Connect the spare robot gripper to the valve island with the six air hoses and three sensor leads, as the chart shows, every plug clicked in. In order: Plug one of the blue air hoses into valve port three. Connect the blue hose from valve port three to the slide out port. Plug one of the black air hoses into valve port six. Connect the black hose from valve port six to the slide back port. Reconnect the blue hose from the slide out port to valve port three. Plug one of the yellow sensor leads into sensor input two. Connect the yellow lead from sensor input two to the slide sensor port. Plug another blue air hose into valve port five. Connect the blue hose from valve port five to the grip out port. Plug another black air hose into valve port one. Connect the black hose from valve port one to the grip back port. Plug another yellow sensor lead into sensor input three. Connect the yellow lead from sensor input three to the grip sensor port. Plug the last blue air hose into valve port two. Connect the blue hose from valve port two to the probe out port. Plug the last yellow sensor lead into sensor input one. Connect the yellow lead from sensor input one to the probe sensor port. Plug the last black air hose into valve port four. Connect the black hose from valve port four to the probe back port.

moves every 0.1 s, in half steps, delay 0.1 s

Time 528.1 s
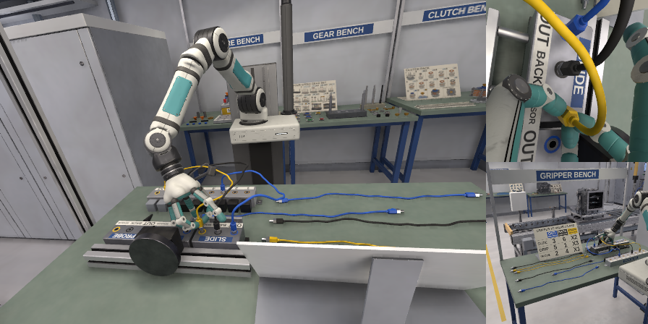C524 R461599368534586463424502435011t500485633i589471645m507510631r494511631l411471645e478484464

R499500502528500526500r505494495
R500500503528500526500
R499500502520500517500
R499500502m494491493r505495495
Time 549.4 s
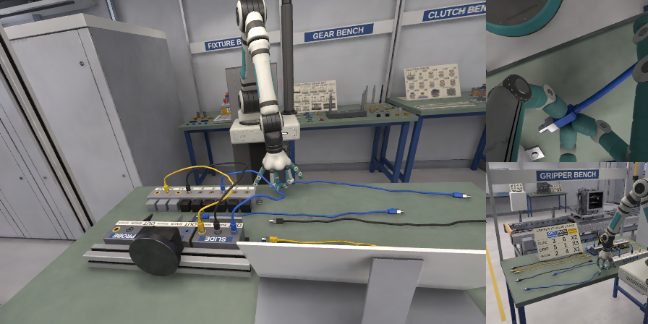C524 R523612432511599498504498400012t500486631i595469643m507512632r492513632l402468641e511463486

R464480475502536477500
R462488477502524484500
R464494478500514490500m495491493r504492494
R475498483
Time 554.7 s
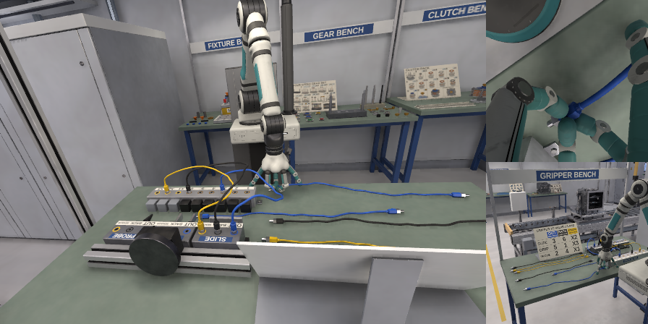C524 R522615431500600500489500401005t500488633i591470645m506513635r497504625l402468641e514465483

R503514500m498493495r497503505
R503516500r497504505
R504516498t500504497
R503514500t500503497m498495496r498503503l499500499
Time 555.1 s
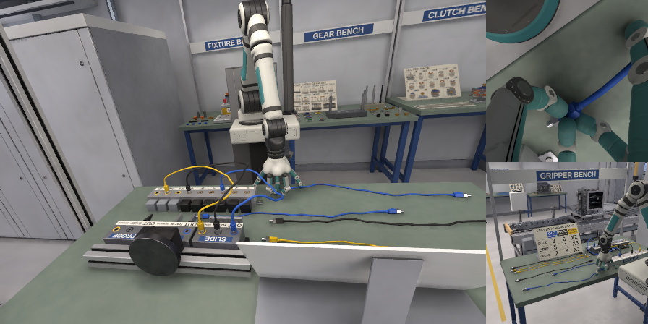C524 R523618430501600500489500401006t500488633i591469644m507513635r497504625l402468641e515466479

R502512501t500501499m500498499r499501501
Rt500500499m501500500r500500501l501500500
Rt500499500m501501500r499501501l500500501
Rm501501500r499502501
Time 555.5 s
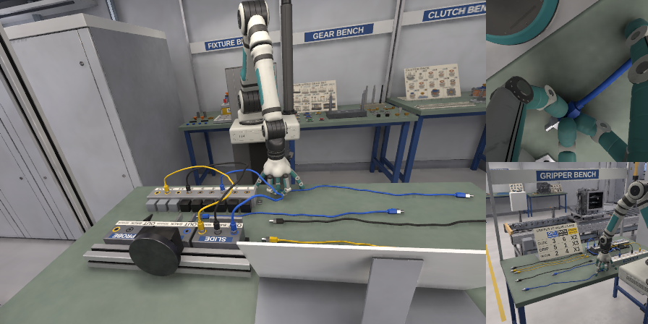C524 R523618430502600501489501401007t500487633i591469644m507514635r497504625l401468641e515467479

Rt500499500m501501500r498502501
Rt500497500m502503500r497504502
Rt500493500i505500497m504504499r493510504l500500501
Rt500491500i513498492m506505499r489516507l495498496
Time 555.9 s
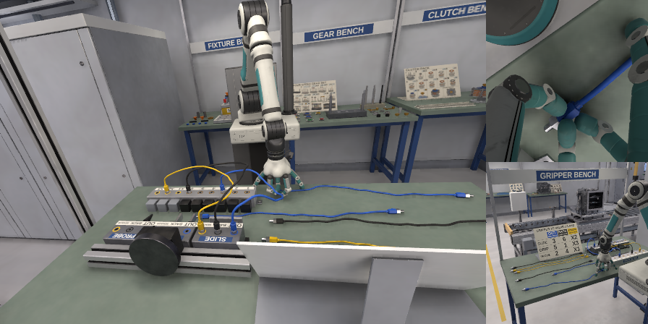C524 R524619430502600500489501401014t500483633i593469644m509516634r495507625l399467639e515467479

Ri515497491m505503499r487518509l491497493
Ri511498493m503502499r487517510l490497492
Ri511496491r487515510l492497493
Ri506497494r495504504
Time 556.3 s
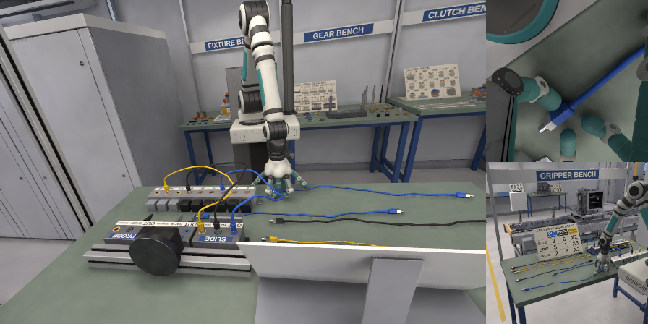C524 R524620430500600500489500401036t500477633i609465633m514519633r482526634l389464631e516467478

Ri504498496r503495500
Rr505492499l499500499
hold
Rl498500498
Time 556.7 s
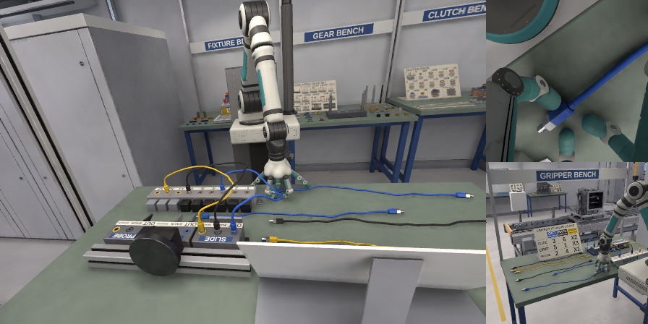C524 R524620430500600500489500401033t500476633i612463629m514520633r485520633l389464631e515467478

hold
R498500506500494500500
R498500509500488500500l497499497
R498500509500484500500
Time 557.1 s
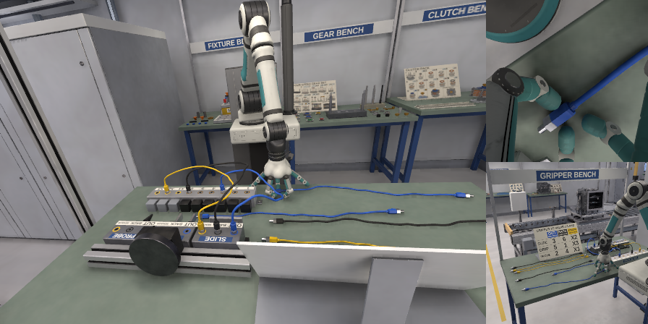C524 R524620431500600500493500400032t500476633i612463629m514520633r486519633l389464631e516467478

R498500509500484500500
R500500507500490500500
hold
hold
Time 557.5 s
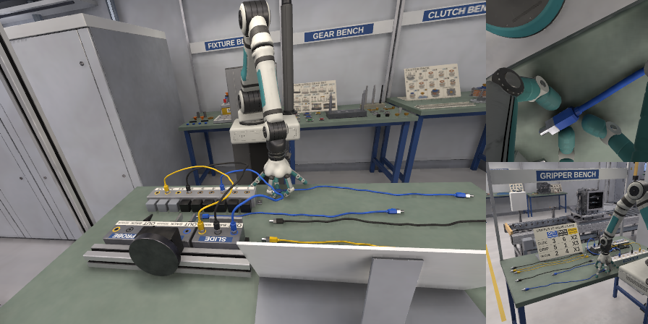C524 R524620432500600500501500400032t500477633i612463629m514520633r486519633l388464630e516467478

Rt500502500m499498500r502499500l499499499
Rt500505500m497496500r504496500
Rt500505500m497496500
Rt500505500m497495500r503495500
Rt500505500m497495500r503495500
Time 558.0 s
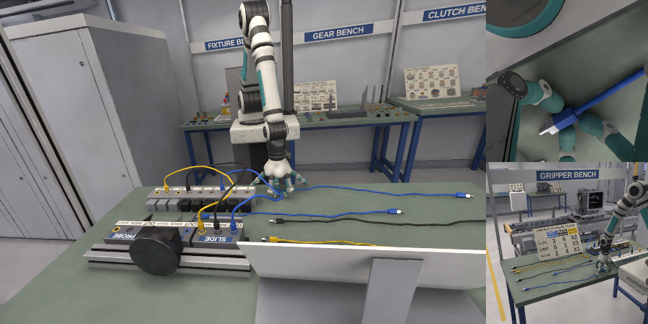C524 R524620432500600500501500400021t500482633i612463629m511515633r489515633l388463629e516467478

Rt500505500m497495500r503495500
Rt500501499m499499499r501499499
R498500503t500503497i499500501m498498497r502497497l501501501
Rt500506494i495502505m497495495r504495495l504501503
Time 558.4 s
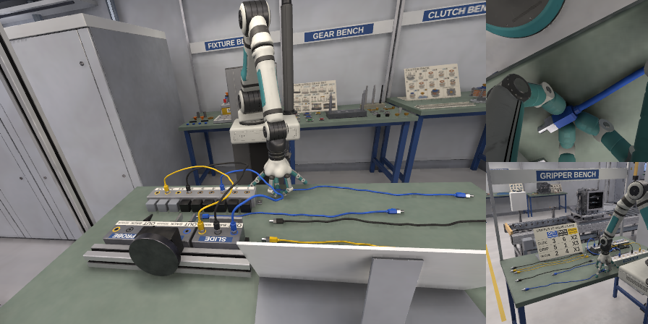C524 R524620432500600500501500400017t500484633i613463629m509513633r491513633l388463630e516467478

Rt500509493i494502505m496494494r505493494l507502506
Rt500508494i494502505m496494495r504494495l506502505
Ri494502505m496494496l506502505
Ri494502505l506502505
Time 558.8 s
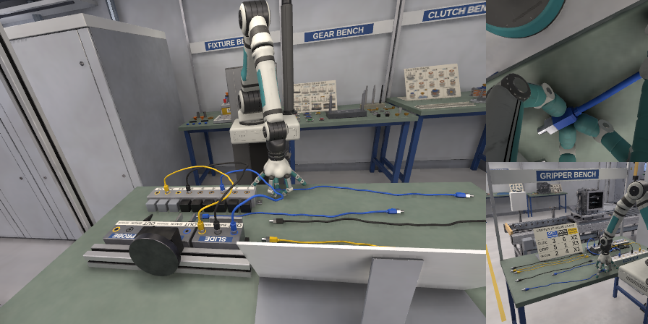C524 R524620432500600500501500400015t500485632i607465634m509513632r492512632l393465634e516467478

Ri494502505r503494496l506502505
hold
Rt500506496i497501502m498496497r502495497l503501502
Rt500502499i499500500m499498499r501498499l501500501
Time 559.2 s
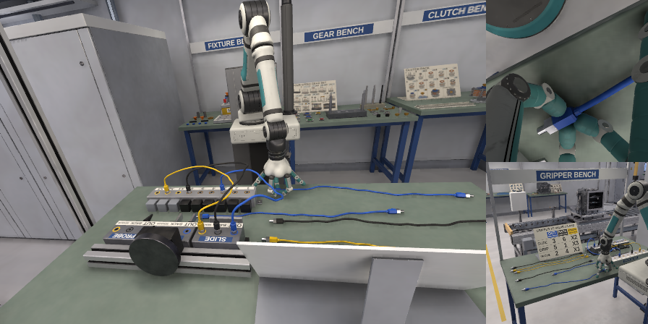C524 R524620432500600501501501400015t500485632i605466636m509513632r491512632l395466636e516467479

Rt500499500i501500499m501500500r500501500l499500499
Ri500500501
Rt500499499m501501499r500501499
Ri501500499r499501499l498499499
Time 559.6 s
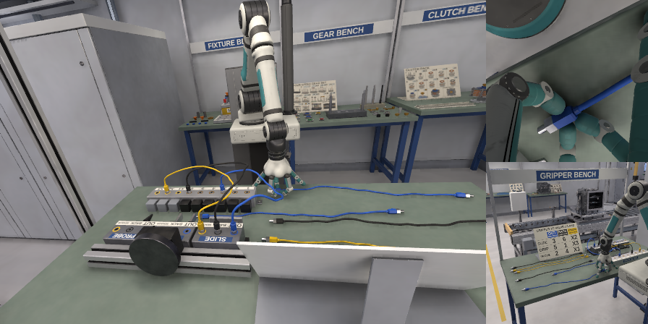C524 R524620432500600501501501400018t500483633i606466636m510514632r491514632l395466636e516467479

Rt500497500i499500501m502503500r498502500
Rt500494500i502499498m503504501r496504501
Rt500495500i504499496l497500497
Rt500498500i502500498l495499496
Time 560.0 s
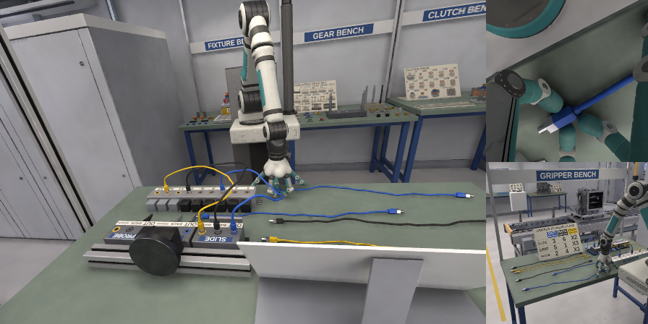C524 R524620432500600500501500400027t500477632i607465635m512517632r488517633l393465634e516467478

Ri505499496m501501500l494499495
R496500502i506498495
Ri512496488
R496498502t500503500i504498495m498497500r502497500
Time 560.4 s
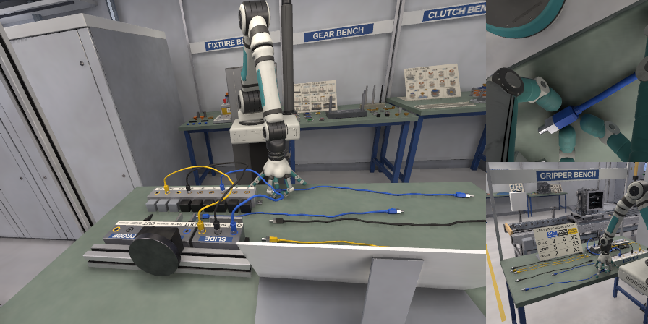C524 R523620432500600500501500400029t500477632i612464630m513518632r487518633l388464630e515467478

Rt500505500i501499499m497496500r503496500
Rm497496500r503496500
Rt500504500i501500499m497496500r503496500
Rt500504500i501500499m497496500r503496500
